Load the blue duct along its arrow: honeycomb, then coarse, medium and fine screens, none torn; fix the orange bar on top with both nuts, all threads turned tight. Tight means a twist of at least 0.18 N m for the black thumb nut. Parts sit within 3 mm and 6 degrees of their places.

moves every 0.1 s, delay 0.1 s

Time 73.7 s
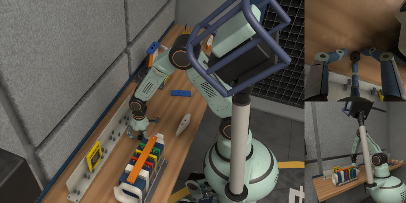C543 R482781486500600500457500410043t500470646i526514646m475514646e526645474

hold
Rt500505500i495497500m505498500
Rt500511501i489494500m510495501
Rt500511501
Rt500503499i495497498m504498499
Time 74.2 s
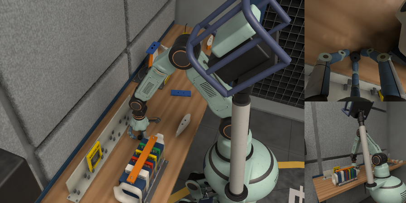C543 R482781486500600500457500410026t500479647i518510647m482511647e526645474

Rt500509496i487493494m512493494
Rt500516492i480488488m520488488
R500499500t500519491i477486486m523486486
R500492500m523487486
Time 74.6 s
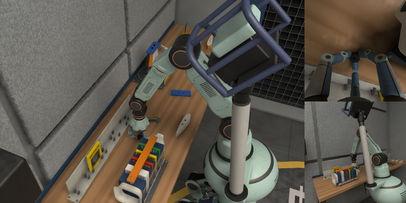C543 R482781486500600500457500410021t500481646i515508646m483509646e526645474

R500482500
R500470500i478488487
R500461500500499500500
R499457499500495499500
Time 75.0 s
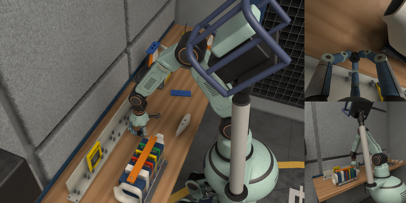C543 R482769486499600500458500409021t500481646i515508646m484509646e534639472

R499455498500491499500
R499457494500486500500
R500461490500483500500
R499465485500482500500
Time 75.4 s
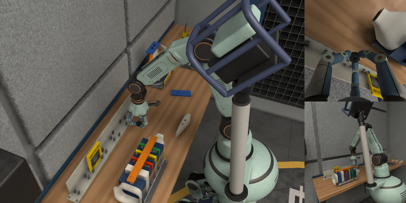C543 R482750484500600501476501403021t500481646i515508646m484509646e546632468

R498469480500482500500
R498475475500482499500
R498480470500482499500
R498485465499482500500
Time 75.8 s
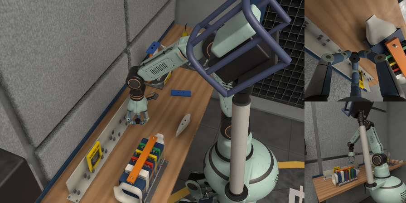C543 R481738473500600501504501400021t500481646i515508646m484509646e553629464

R498489460499482500500
R498494455499482500500
R497498452499482500500
R497500450500481500500
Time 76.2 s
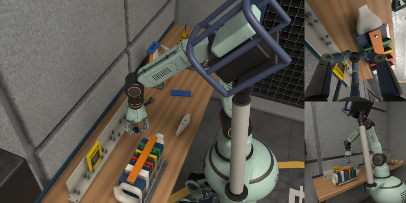C543 R481735457500600501528501404021t500481646i515508646m484509646e555629462

R497501449500481500500
R497501449499482500500
R497500448499482500500
R498500449499482500500m522486486
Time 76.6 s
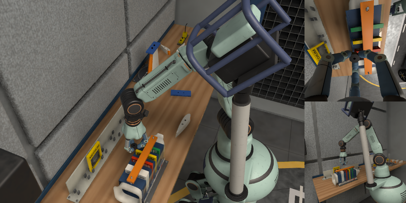C543 R480735431500600501557501418021t500481646i515508646m484509646e550630456

R497500449499482500500
R497501452499483499500
R498502456499484499500
R499507471499487500500
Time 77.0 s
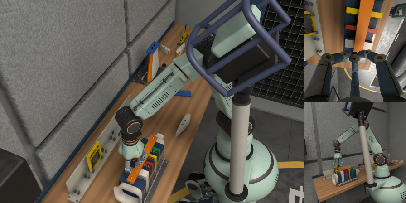C543 R479735413500600501574501433021t500481646i515508646m483509646e546632451

R499511485499490501500
R500508495
hold
hold
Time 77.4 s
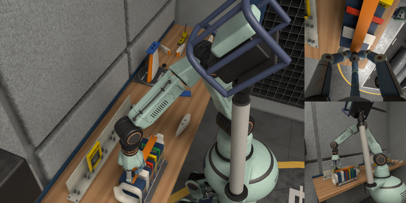C543 R479738406499600501582501442021t500481646i515508646m483509646e542634447

hold
R499501501
R499502501
R499504501
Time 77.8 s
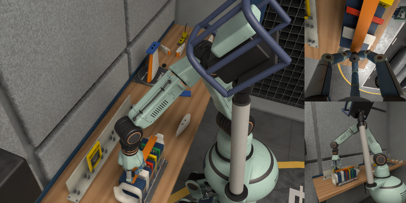C543 R479739407499600500582501442021t500481646i515508646m483509646e542634447

R500505501
R500505501
R500504500
R500505500
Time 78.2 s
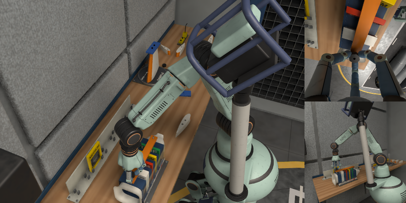C543 R479740407499600500582501442021t500481646i515508646m483509646e542634447

R500506500
R500499500
hold
hold
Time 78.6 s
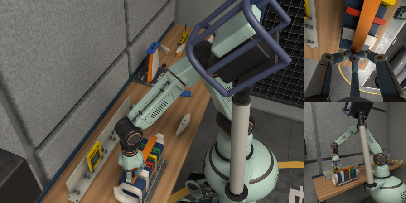C543 R479740407499600500582501442021t500481646i515508646m483509646e542634447

hold
hold
Rt500519490i479487486
R500502499
R500503499
R500500500
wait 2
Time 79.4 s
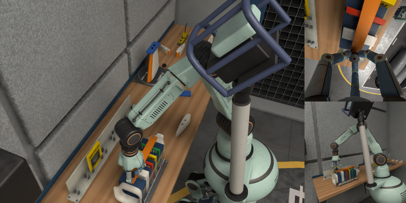C543 R479740407499600500582501442021t500481646i515508646m483509646e542634447

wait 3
R500498500
R500497500
R500497500
hold
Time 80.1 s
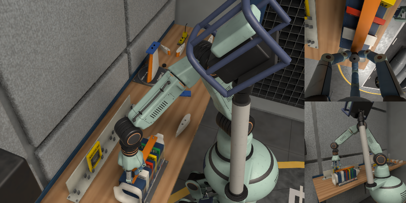C543 R479740407499600500582501442021t500481646i515508646m483509646e542634447

hold
hold
R500501500
R501503500
R501504500
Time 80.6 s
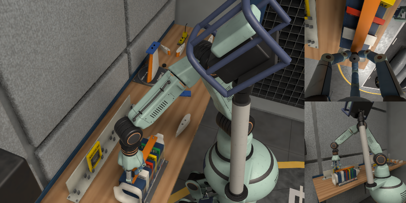C543 R479740407499600500582501442021t500481646i515508646m483509646e542634447

R500504500
R500505500
R500506500
R500504500
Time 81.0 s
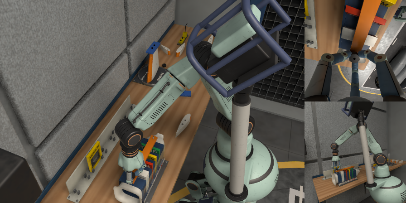C543 R479742407499600500582501442021t500481646i515508646m483509646e541634447

R500502501
R500500500
hold
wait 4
R500500501500508500500t499522488i474486483m526484482
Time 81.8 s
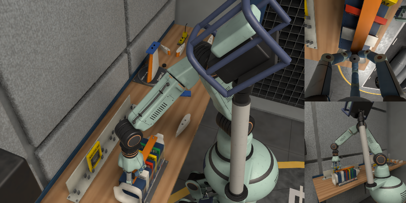C543 R479742407499600500582501442021t500481646i515508646m483509646e541635446

R499500501500519500500t499529482i466482473m534479472
R499500500500533499500t499530481i466481471m535479470
R499500500500545499500t499529482i466481472
R498500500500550500500t499528482m535478471
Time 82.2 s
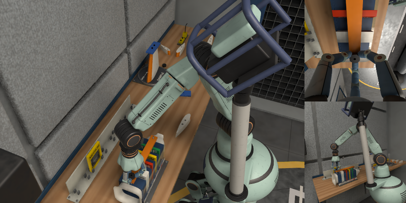C543 R479742407500600500547500412020t500482645i515508645m483510646e541635446

R498500501500552500500
R499500501500552500500
R499500501500552500500
R499500502500552500500t499528482i464481471m535477470
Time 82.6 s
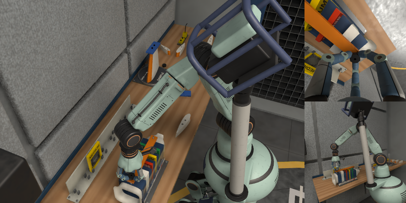C543 R479742406500600500470500404020t500483645i515508645m484510646e541635446

R499500502500552500500
R499500502500552500500
R499500502500552500500
R500500503500553500500
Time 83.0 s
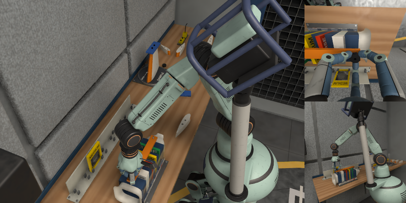C543 R479742406499600500412499453020t500483645i515508646m484510646e541635446

R500500503500552500500
R500500503500551499500
R501500503500551499500
R501500503500552500500t499527483i464483471
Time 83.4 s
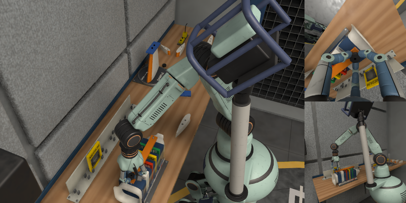C543 R478742406499600500404499529020t500483645i515508646m484510646e541635446

R502500502500552500500
R502500502500553499500
R502500502500553499500
R502500502500552499500
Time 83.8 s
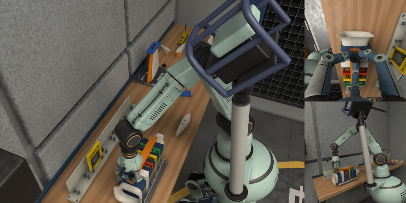C543 R478742406499600500454499589020t500482645i515508646m484510646e541635446

R503500501500551500500
R503500501500551500500
R502500501500552499500
R502500500500552499500
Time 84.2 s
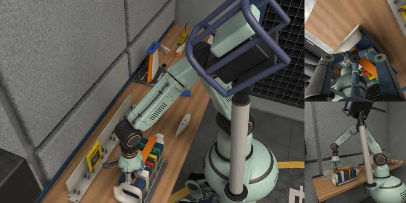C543 R478742406499600500529500596020t500482645i515508646m484510646e541635446

R502500500500549500500
R502500500500530500500
Rt499528483i464483471m535476470
R502500499
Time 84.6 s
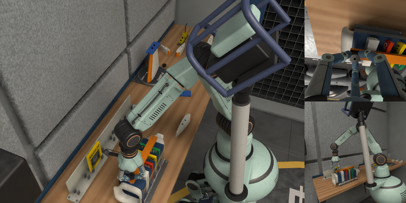C543 R478742407499600501569500572020t500482645i515508646m484509646e541635446

R502500499500500500500
hold
Rt499528483i464484471m534478471
R500500500500500500500
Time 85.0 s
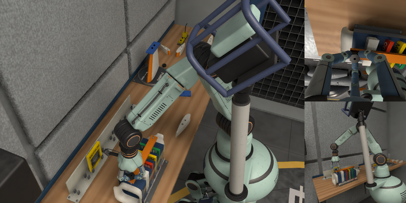C543 R478742407499600501570500571020t500482645i515508646m483509646e541635446

hold
R501500499
hold
Rt499524486i470484477m532481476
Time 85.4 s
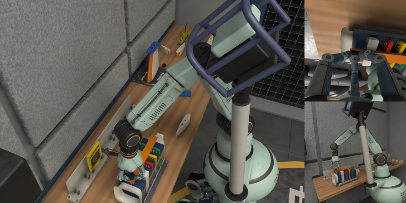C543 R478742407499600501570500571020t500482645i513509645m482508646e540635446

R502500499500498500500t500510495i486493492m515491492
R502499498500496500500t500499500i501500500m500500501
R502499498500494500500t500498500i502501500m498501500
R502499498500492500500t500496500i503502500m496502500
R501500499500479500500t500493500i507504500m493504500
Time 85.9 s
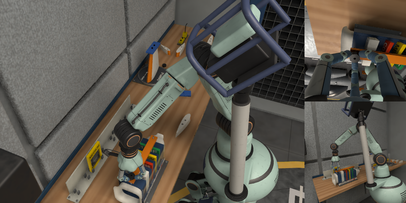C543 R478742407499600501566500575025t500479646i517510646m481510646e541635446

R501500500500461500500t500492500i508505500m495504500
R500500501500450500500t500496501i506503500
R500499500500449500500i503501500
R500500500500449500500
